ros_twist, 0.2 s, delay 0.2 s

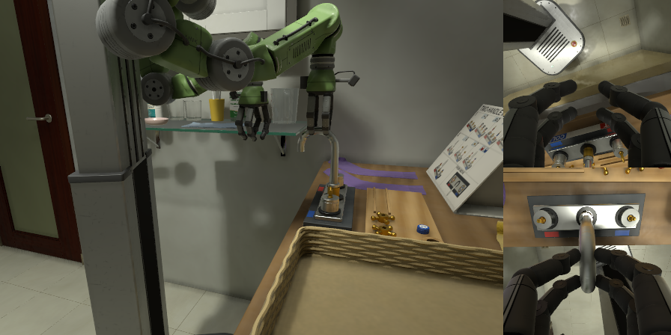R 401 5 228, 0 0 -100, -40 -92 0, 12, tips 18 -13 145, 18 15 146, -18 15 146, -18 -14 146. L 243 170 190, 0 0 -100, 70 71 0, 24, tips 18 20 147, 18 -20 147, -18 -20 147, -18 20 147. Base. Camera 155 -793 345, 8 96 -26, 100 -9 -1

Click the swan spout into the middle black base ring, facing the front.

right_twist: {linear: {x: 0.000, y: -0.001, z: -0.026}, angular: {x: 0.00, y: 0.00, z: 0.00}}
right_gripper: {position: 0.000}
right_thumb: {thumb_x: 0.000, thumb_y: 0.000, thumb_z: 0.000}
right_index: {index_x: 0.000, index_y: 0.000, index_z: 0.000}
right_middle: {middle_x: 0.000, middle_y: 0.000, middle_z: 0.000}
right_ring: {ring_x: 0.000, ring_y: 0.000, ring_z: 0.000}
left_twist: {linear: {x: -0.002, y: 0.000, z: 0.001}, angular: {x: 0.00, y: 0.00, z: 0.00}}
left_gripper: {position: 0.024}
left_thumb: {thumb_x: 0.000, thumb_y: 0.000, thumb_z: 0.000}
left_index: {index_x: 0.000, index_y: 0.000, index_z: 0.000}
left_middle: {middle_x: 0.000, middle_y: 0.000, middle_z: 0.000}
left_ring: {ring_x: 0.000, ring_y: 0.000, ring_z: 0.000}
cmd_vel: {linear: {x: 0.000, y: 0.000}, angular: {z: 0.00}}
